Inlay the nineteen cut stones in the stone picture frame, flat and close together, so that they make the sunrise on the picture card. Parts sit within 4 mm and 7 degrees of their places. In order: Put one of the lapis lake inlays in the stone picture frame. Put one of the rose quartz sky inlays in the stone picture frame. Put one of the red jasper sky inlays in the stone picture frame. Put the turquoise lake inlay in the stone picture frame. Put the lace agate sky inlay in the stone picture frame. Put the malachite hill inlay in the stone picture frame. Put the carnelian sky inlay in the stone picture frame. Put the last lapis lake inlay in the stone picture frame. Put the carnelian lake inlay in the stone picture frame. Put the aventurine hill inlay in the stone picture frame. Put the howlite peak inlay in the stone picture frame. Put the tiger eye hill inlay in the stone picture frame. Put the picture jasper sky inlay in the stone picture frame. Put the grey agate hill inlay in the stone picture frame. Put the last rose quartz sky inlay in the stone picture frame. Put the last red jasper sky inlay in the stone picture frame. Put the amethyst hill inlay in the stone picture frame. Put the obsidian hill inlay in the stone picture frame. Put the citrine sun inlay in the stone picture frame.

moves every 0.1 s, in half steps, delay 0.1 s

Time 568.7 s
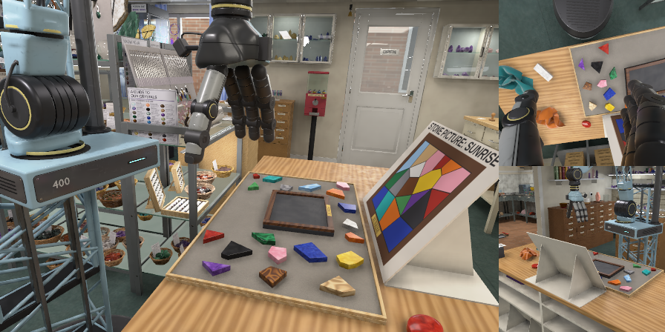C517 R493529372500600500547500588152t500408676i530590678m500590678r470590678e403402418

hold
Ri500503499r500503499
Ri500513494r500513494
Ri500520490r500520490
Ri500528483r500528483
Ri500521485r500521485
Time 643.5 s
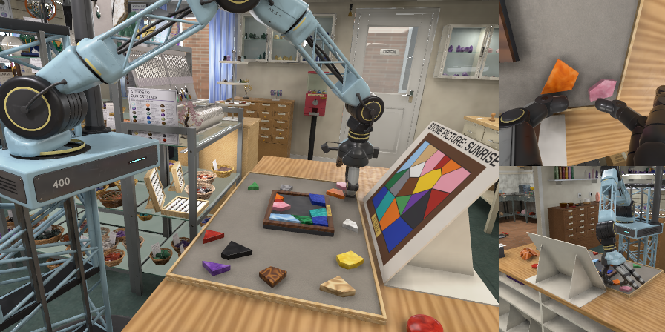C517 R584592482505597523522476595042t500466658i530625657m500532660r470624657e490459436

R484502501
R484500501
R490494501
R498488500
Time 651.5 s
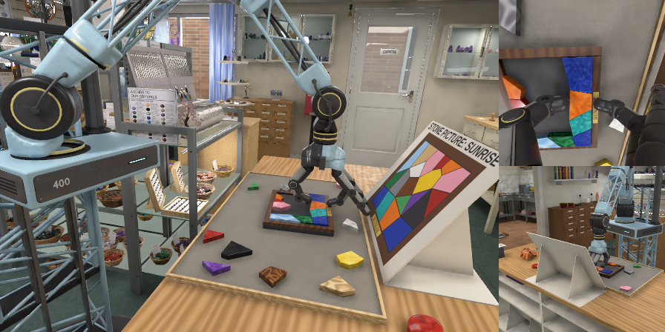C517 R551589443503600501597497474038t500468658i530621660m500530661r470622660e469437451

hold
Rr500501499
hold
Rr500501499
hold
R500496500t500504500m500497500
R498486500500498500500t500502499m500498499r500501499
R492480505500486500500i500497502m500498499r500499501
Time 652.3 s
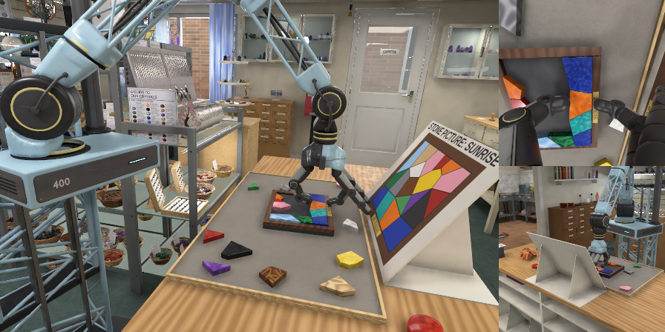C517 R551589443503600501597497474036t500470658i530624657m500529660r470623659e469437451

R483478513500470500500t500502500i500500499m500498500r500502498
R476484522500454500500t500500501i500499500r500501498e481480491
R468488528500440500500t500501500i500497503m500498500r500499500e479478489
R462492533500432500500t500499500i500502499m500500501r500503497
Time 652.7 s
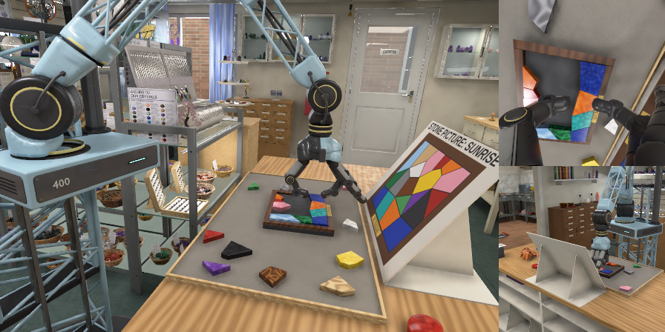C517 R548585447503600502600497500033t500471658i530623658m500527660r470621660e466433449

R460496533500430500500t500501500i500499501m500498500r500504497
R460496533500428500500i500502498m500500501r500506494
R460498535500426500500t500502499i500499500m500498499r500504497
R460496535500426500500t500501500i500502498m500501500r500503497
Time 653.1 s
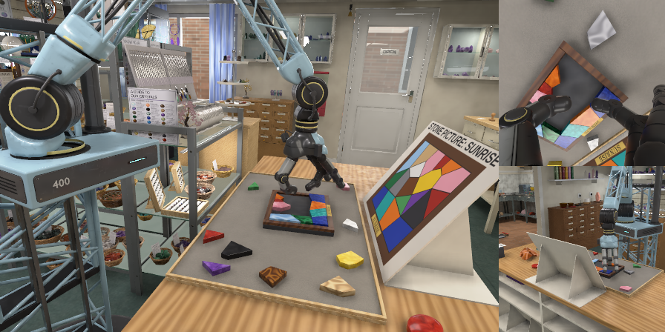C517 R539584454502600503586497551031t500471658i530623658m500526660r470622659e462429446

R460498533498428500500
R460498535500428500500m500501500
R460500535500428502500
R460500533500428500500
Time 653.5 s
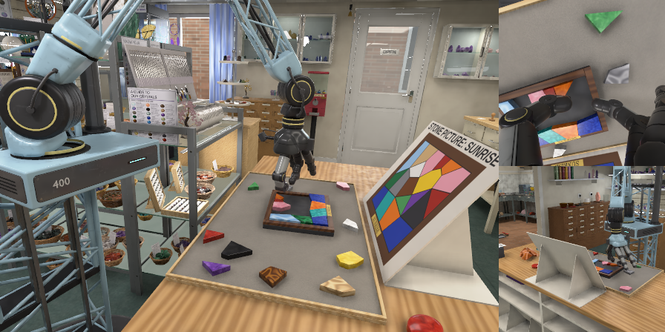C517 R531584462501600503546497589031t500472658i530624657m500526660r470625657e459426442

R460502533500428500500
R460500533500428500500e491494493
R460500535500428500500e494494494
R460502535500428500500e495496492
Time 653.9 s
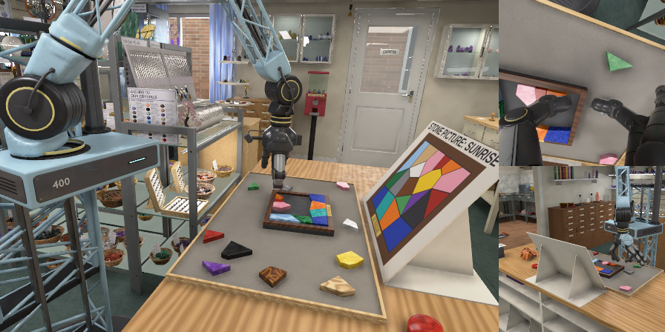C517 R522584469499600502493498600031t500472658i530624657m500526660r470625657e457424439

R460504533500428500500e497498490
R460504533500428500500e499500490
R462504533502430500500e503500492
R466510531502436502500e506502494
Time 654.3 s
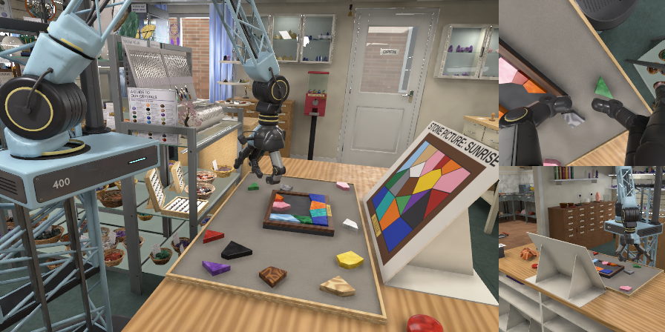C517 R514585477499600501442498581031t500472658i530624657m500526660r470625657e456424438

R470514526500444502500e510506497
R475518520500458500500
R485522513500472500500
R490524507500486500500
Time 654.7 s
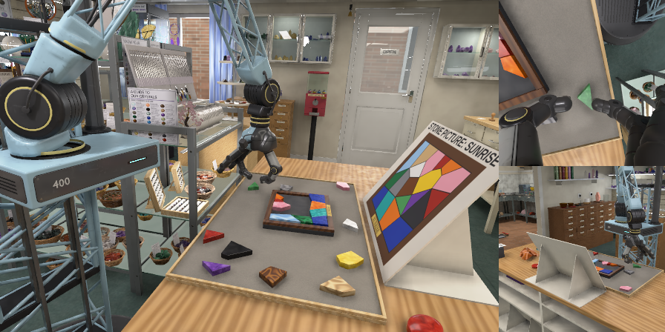C517 R508588482498600501416498554031t500472658i530624657m500526660r470625657e458425437

R498518502
R498508500502500500500
hold
R500500500500500500500
